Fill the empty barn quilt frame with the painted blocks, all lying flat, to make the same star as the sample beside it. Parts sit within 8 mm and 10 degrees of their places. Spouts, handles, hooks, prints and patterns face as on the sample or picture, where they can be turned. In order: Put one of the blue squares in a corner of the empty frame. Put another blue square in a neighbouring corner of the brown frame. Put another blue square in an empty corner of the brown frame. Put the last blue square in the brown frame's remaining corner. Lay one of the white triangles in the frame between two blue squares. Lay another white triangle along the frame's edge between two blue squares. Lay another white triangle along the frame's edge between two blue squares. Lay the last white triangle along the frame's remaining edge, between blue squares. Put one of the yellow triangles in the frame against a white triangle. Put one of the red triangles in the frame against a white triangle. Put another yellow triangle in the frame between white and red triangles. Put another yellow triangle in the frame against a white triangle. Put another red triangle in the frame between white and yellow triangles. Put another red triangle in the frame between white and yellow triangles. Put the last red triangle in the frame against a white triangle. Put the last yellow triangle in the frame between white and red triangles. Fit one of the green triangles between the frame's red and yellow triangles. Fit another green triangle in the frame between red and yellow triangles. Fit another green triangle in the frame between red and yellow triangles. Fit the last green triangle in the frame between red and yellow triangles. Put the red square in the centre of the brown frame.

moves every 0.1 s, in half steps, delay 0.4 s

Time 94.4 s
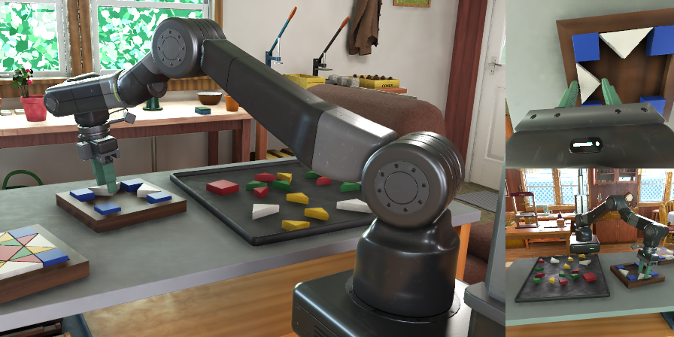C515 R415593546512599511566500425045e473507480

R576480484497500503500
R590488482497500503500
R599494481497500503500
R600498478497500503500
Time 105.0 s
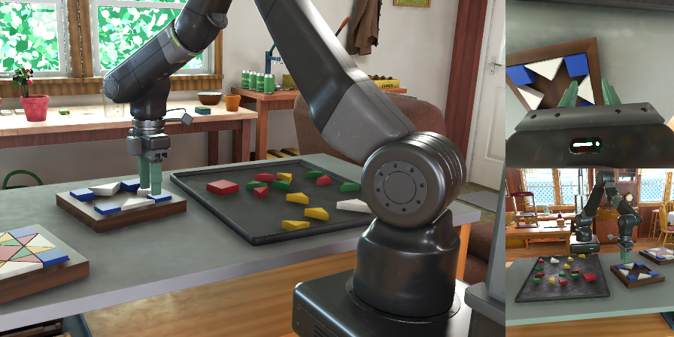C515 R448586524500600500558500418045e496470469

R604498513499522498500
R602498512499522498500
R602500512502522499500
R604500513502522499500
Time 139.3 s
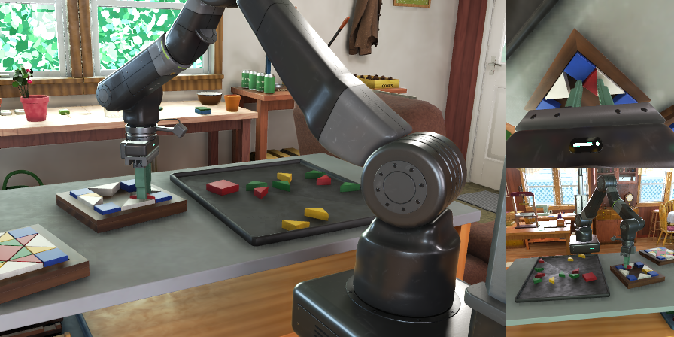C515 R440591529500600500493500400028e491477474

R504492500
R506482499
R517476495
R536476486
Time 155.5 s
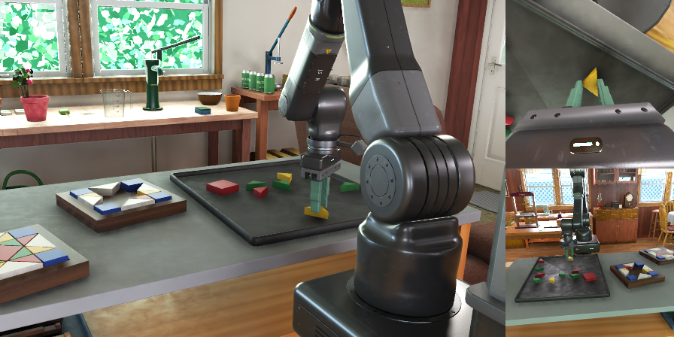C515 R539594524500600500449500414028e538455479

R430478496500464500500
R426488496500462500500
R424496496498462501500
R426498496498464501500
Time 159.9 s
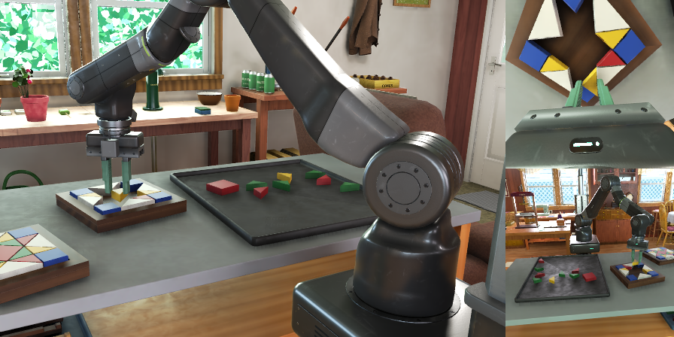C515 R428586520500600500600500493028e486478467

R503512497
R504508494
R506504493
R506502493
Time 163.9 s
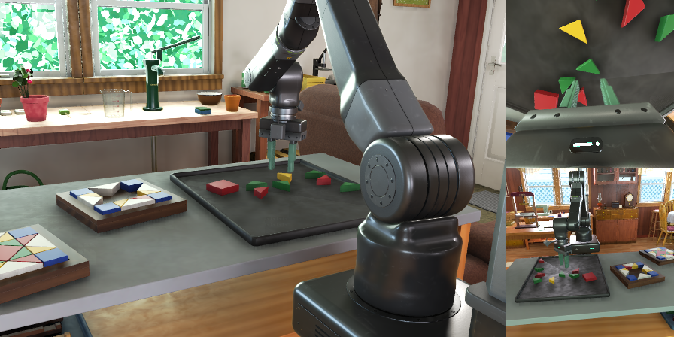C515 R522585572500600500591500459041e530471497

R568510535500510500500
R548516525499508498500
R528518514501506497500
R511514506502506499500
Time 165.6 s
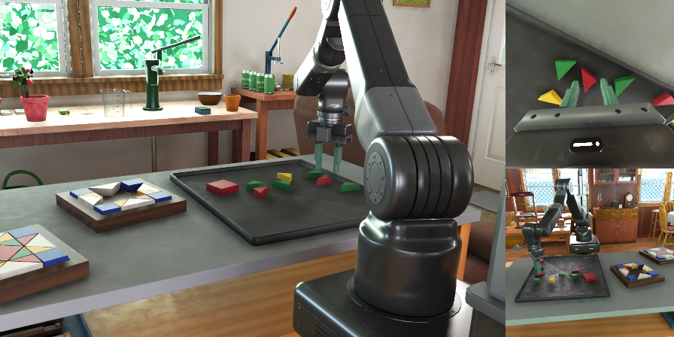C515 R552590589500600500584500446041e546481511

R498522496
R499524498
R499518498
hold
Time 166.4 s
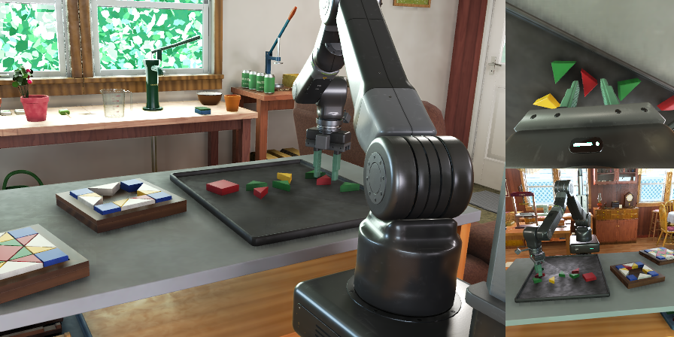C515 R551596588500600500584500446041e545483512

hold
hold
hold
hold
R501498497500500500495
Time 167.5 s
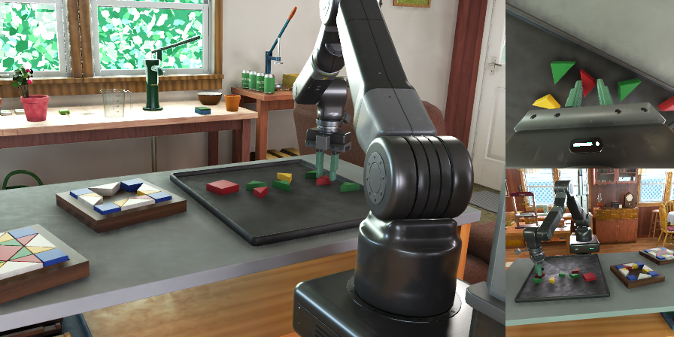C515 R551596588500600499584500446028e546484513

R483450492500510500500
R458450484500514500500
R432462475500518500500
R414476468500520500500
R405490463500520500500
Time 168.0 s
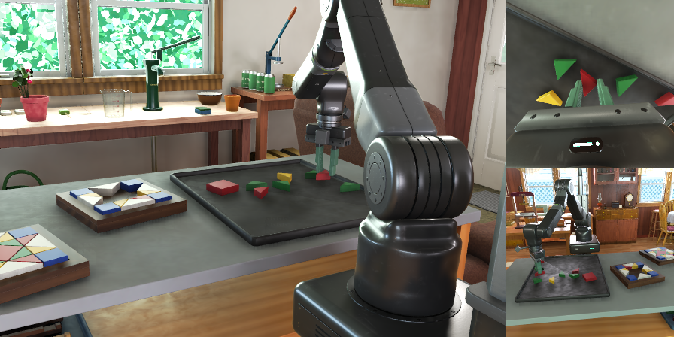C515 R550591588500600499583500444028e545481511

R402496462500518500500
R400498461500518500500
R401496463500520500500
R402498462500520500500
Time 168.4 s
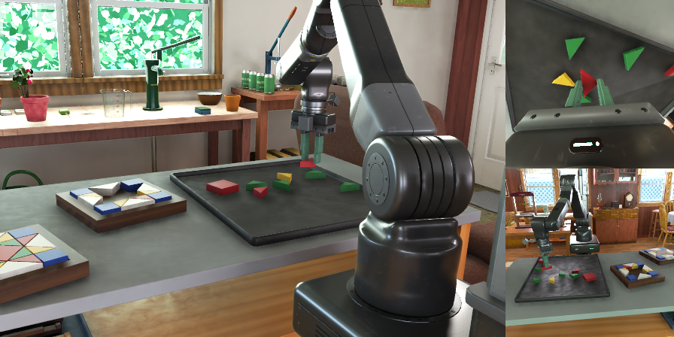C515 R537583583500600500575500434028e539475505

R402500462501518502500
R402498462501518502500
R402498462500520500500
R401498463500520500500
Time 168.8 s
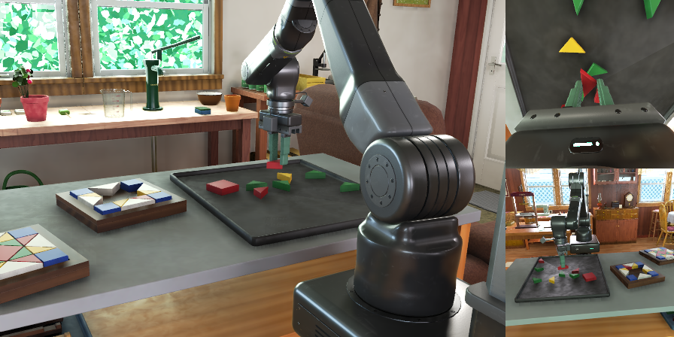C515 R515582575500600500565500424028e528473499

R401500465500518500500
R403498464498518501500
R403498464499520503500
R403498464501520502500
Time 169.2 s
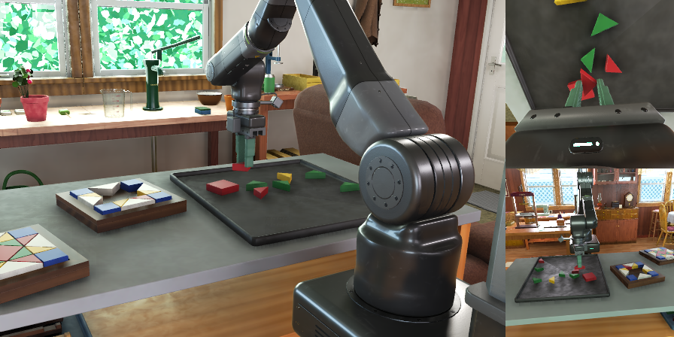C515 R494582567500600500553500415028e518473494

R402500462500518500500
R402498462500518500500
R403498464501520502500
R405498463501520502500
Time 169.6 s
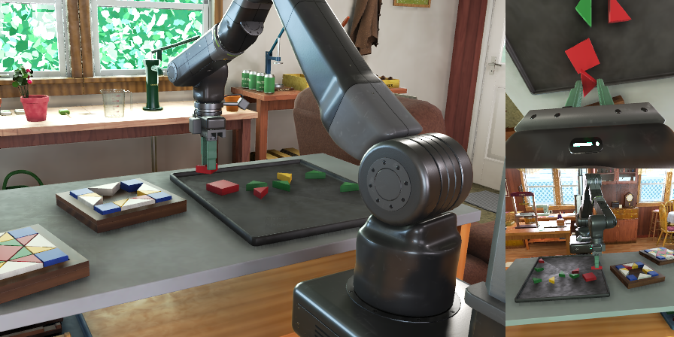C515 R472582560500600500540500408028e507475489

R405498463500518500500
R403500464500518500500
R403500464501520502500
R406500465499520503500
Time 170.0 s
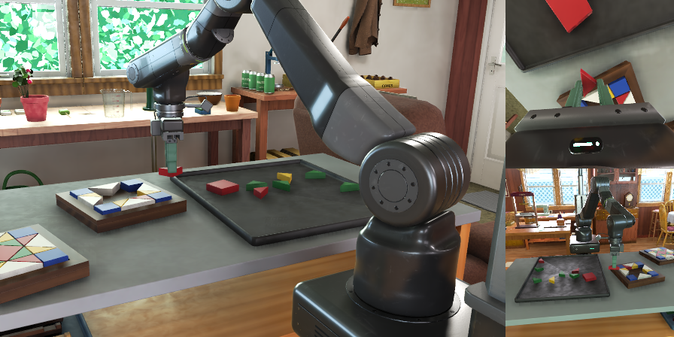C515 R450582552500600500526500403028e497480484

R419504470498520501500
R438510477500518500500
R460514485501516502500
R481514491501514502500
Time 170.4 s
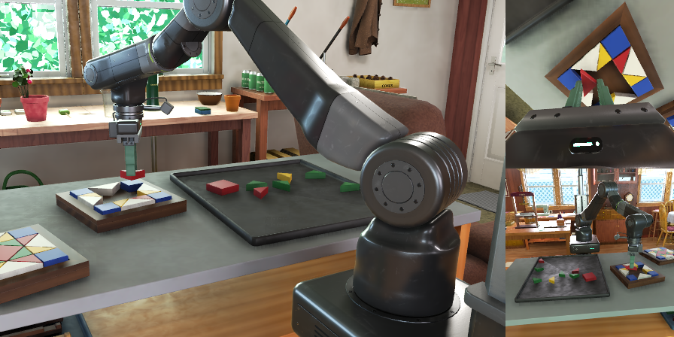C515 R428582544500600500511500401028e485488480

R494508496
R499504498500502500500
hold
hold
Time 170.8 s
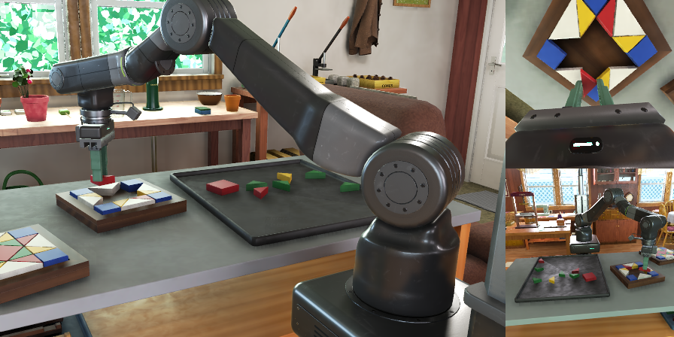C515 R413585538500600500497500400028e477497478

hold
hold
hold
R506498499
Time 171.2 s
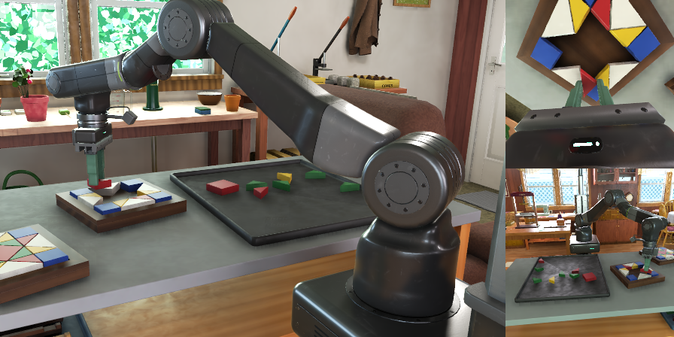C515 R412586538500600500493500400028e476499478

R507498501
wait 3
R502502499
R502508499
R504512498
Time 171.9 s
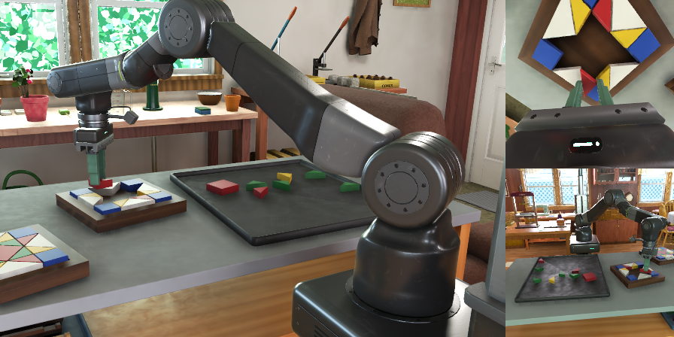C515 R412586538500600500493500400028e477498478

R504514498
R500512500
R496508502
R496504502
R498504501
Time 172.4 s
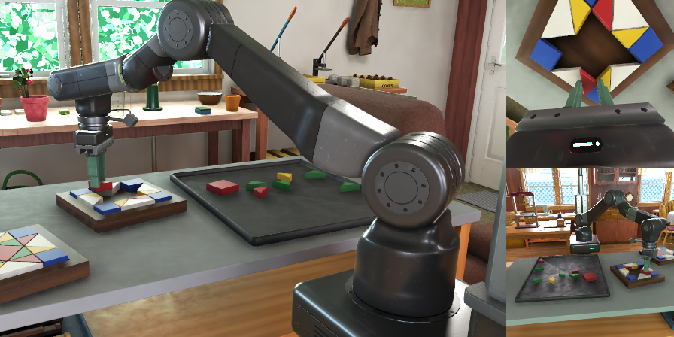C515 R412588538500600500493500400028e476499478

hold
hold
hold
hold
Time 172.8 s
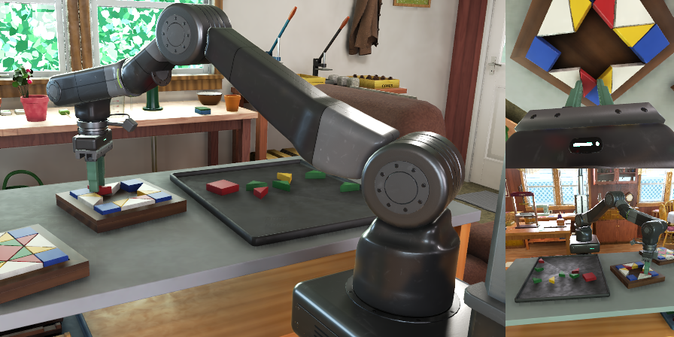C515 R411591539500600500493500400028e475501478

hold
R503496501500500500510
R503496501500500500505
hold
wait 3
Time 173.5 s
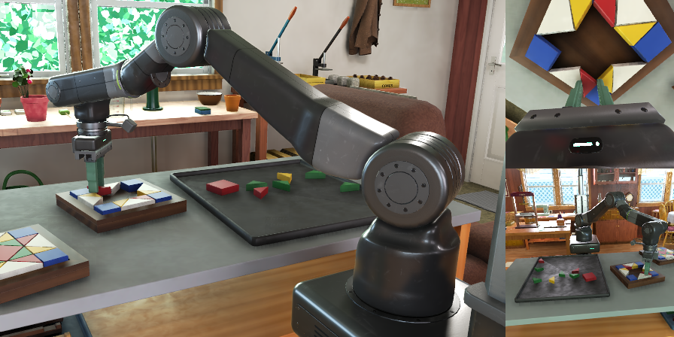C515 R411591539500600500493500400028e475502479

hold
hold
R504492498
R504482498
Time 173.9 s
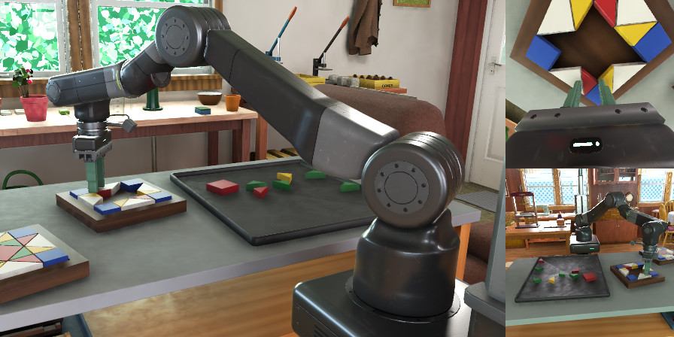C515 R411591539500600500493500400033e475502479

R517476499501502502500
R539476500501504502500
R563480503500506500508
R580488504500506500500
R594494504500508500500
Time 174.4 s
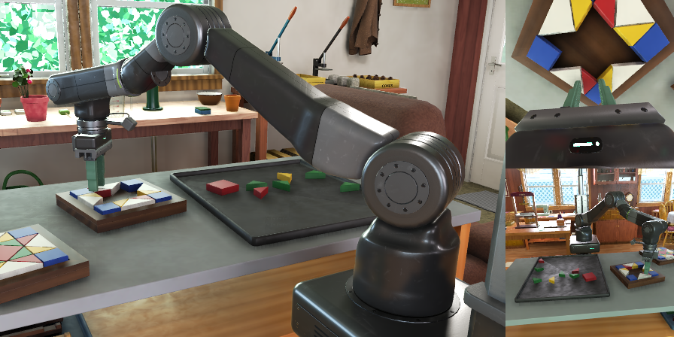C515 R411589539500600500493500400033e475501478

R605496504500508500500
R612496505500508500500
R612498505500510500500
R612498505499508498500
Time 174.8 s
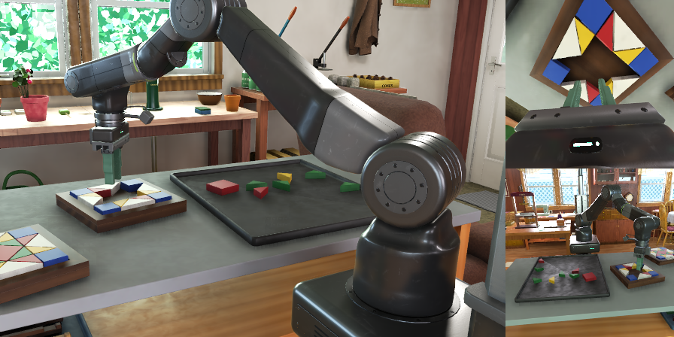C515 R423586539500600500490500401033e483489478

R612498505499508498500
R609498504500508500500
R609498504500508500500
R612498505499508498500
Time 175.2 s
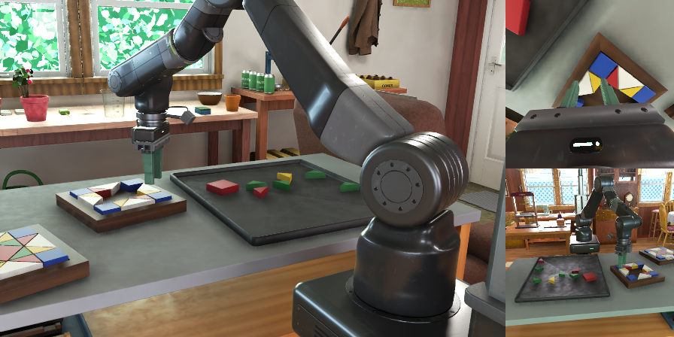C515 R447586541499600500483500402041e495477479

R612498505499508498500
R609498504500510500500
R609498504500510500500
R609498504502508499500
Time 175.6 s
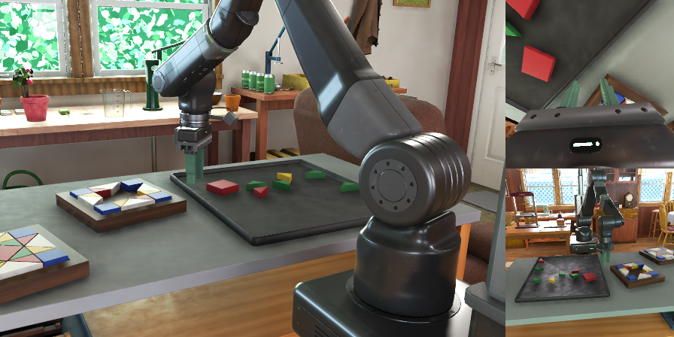C515 R471586542499600500477500403041e507468480

R609500504501508497500
R609498504499508498500
R609498504500508500500
R609498504500508500500
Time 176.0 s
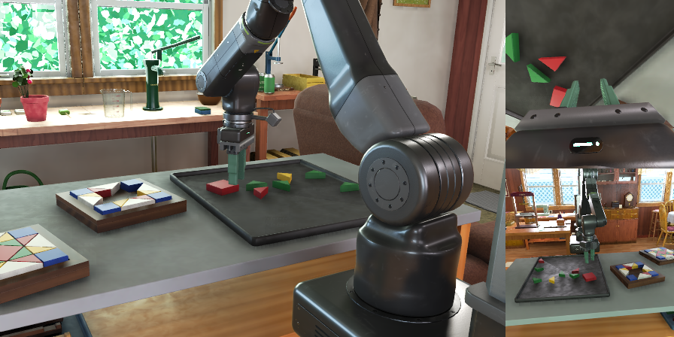C515 R495585544499600500470500405041e519463481

R611500503499508498500
R609500504499508498500
R609498504502510499500
R609498504502510499500
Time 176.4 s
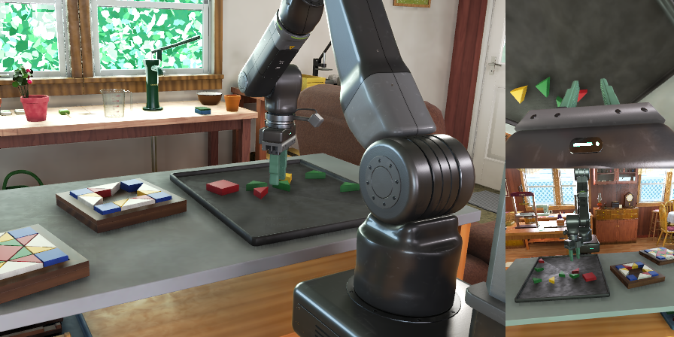C515 R519585545499600500464500407041e531459483

R609498504499508498500
R607500505499508498500
R607502505500508500500
R597504503502508499500
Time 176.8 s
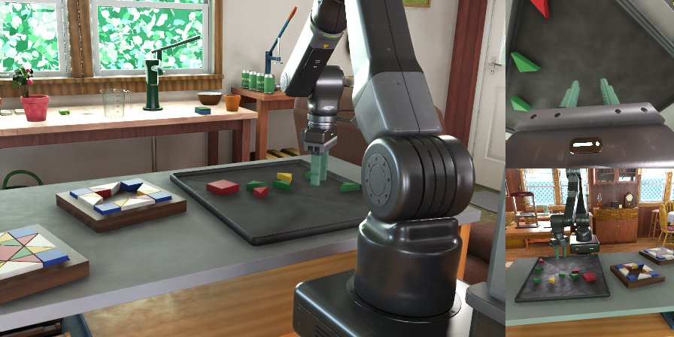C515 R543586547499600500458500409041e543458485

R581510501501508497500
R556514499499508498500
R532518499500508500500
R513514499
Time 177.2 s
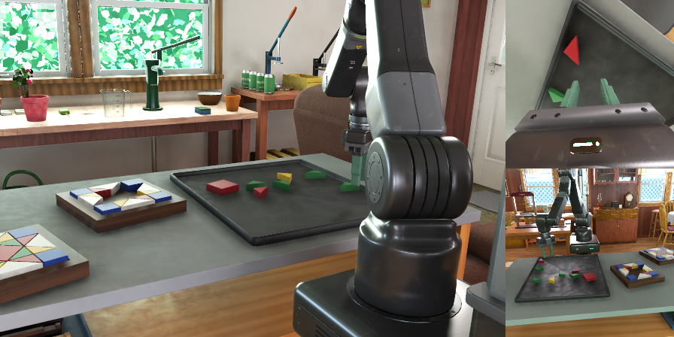C515 R568586548499600500453499412041e555458488

R504506498
hold
R499500498
hold
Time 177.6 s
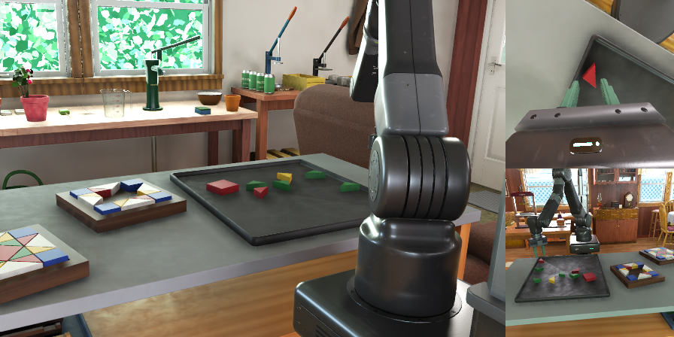C515 R581589549499600500447499415041e562461491

hold
hold
hold
R498498496
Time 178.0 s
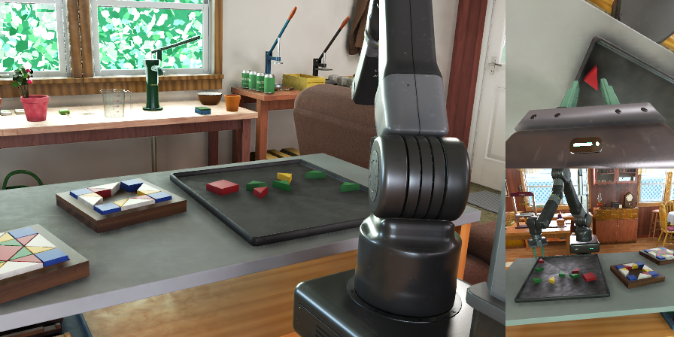C515 R582590549500600500447500415041e562461492

R496498495
R494498496
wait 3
R501512497
R501524497
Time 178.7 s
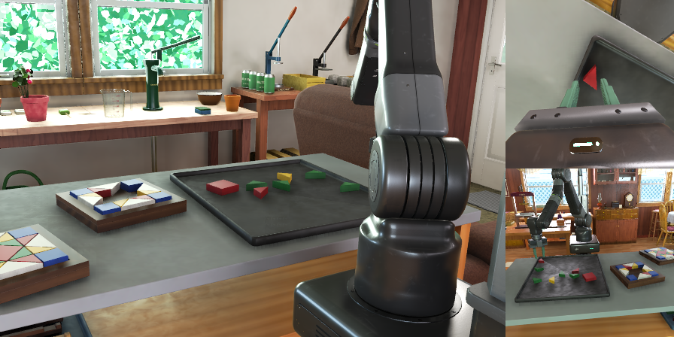C515 R581590549500600500447500415041e562461492

R498524496500502500500
R498516496
R499508498
R499502498
hold
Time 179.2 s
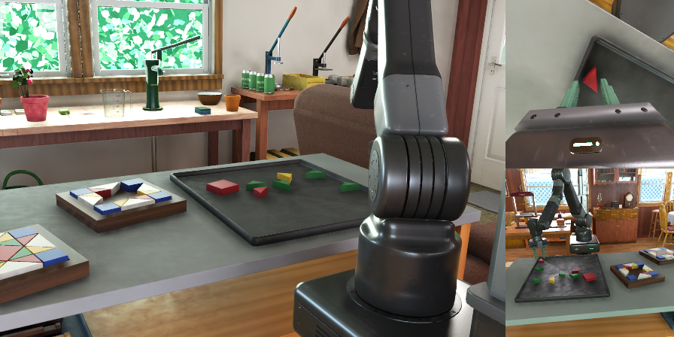C515 R581593549500600500447500415041e562463493

R498498496500500500483
hold
hold
hold
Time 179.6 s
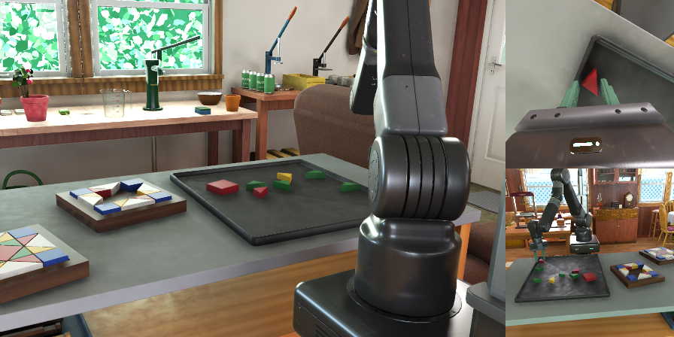C515 R581596549500600500446500416041e562464495

hold
hold
R501498497500500500495
hold
hold
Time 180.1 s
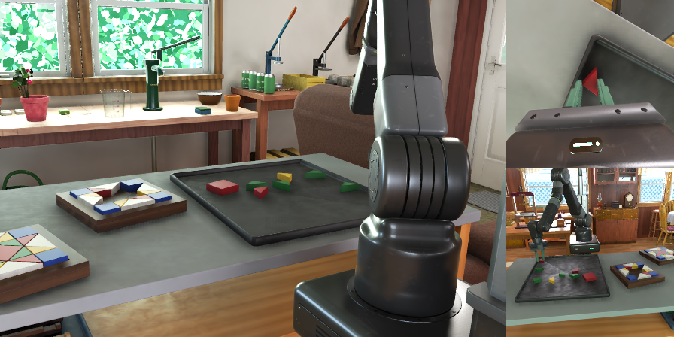C515 R581596549500600500446500416028e562464495

hold
R499486498
R497472497
R492458497502504499500
R482450495502510499500
R458452488500514500500
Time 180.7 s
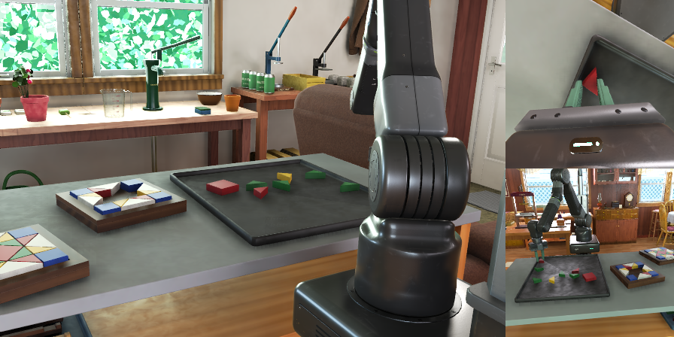C515 R581596548499600500446499416028e562464495

R430462485500516500500
R409476483500518500500
R398490482498518501500
R395496481500518500500
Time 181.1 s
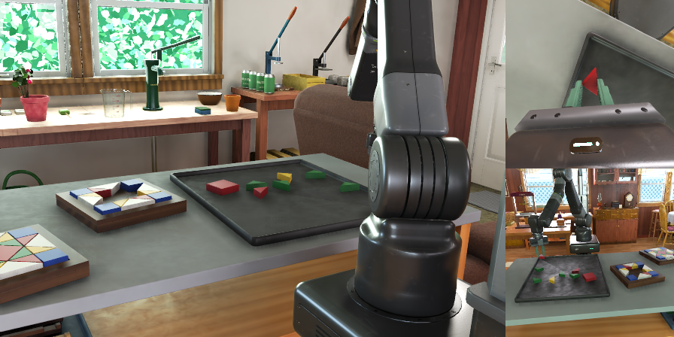C515 R578586548500600501442500419028e561460489

R394498479500518500500
R394498479501518502500
R395498481501518502500
R395498481501518502500
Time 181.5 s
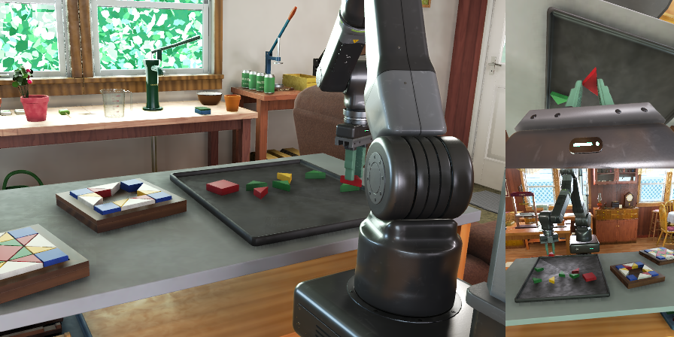C515 R558582545500600500432500427028e551455483

R394500479498518501500
R394500479498518501500
R395498481501518502500
R397498480501518502500
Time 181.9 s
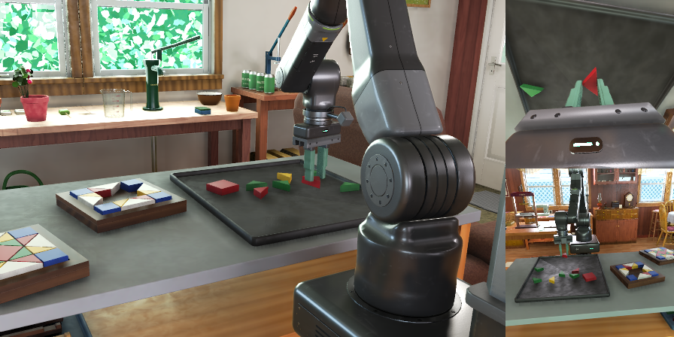C515 R535582540500600500422501437028e540454479

R397498480501518502500
R396498483501518502500
R395500481500518500500
R397500480498518501500
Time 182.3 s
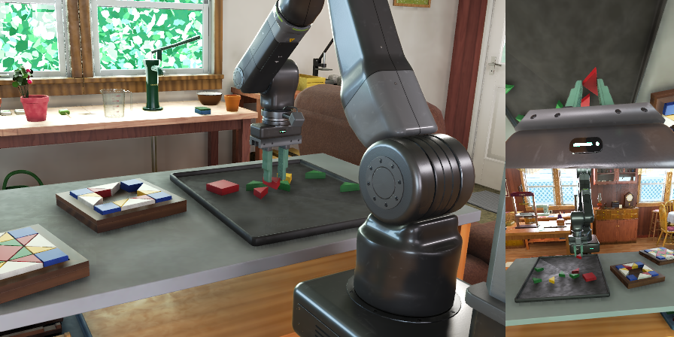C515 R511582536500600500414500449028e530455476

R397498480499518503500
R395498481501518502500
R395498481500518500500
R398500482500518500500
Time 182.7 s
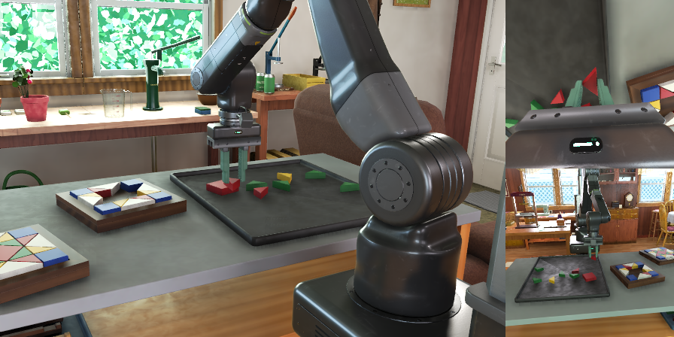C515 R488582532501600500408501461028e519458473

R398498482501518502500
R398498482501518502500
R398498482501518502500
R398500482501518502500
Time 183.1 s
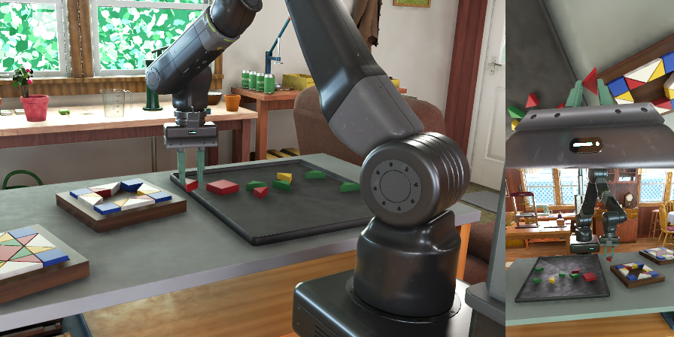C515 R464582528501600500403501475028e507463471

R400502481499518503500
R414506483498518501500
R433510488500516500500
R457512493501514502500
